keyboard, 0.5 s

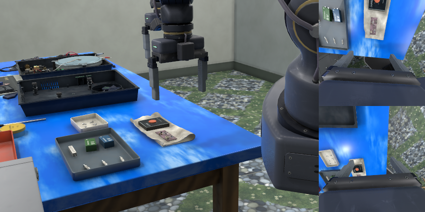R 10 212 1210, 0 100 0, 91 0 42, 110. L 35 244 883, 0 100 0, 90 0 43, 110. Camera 389, -1 30 95, 100 5 0

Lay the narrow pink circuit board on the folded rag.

esc
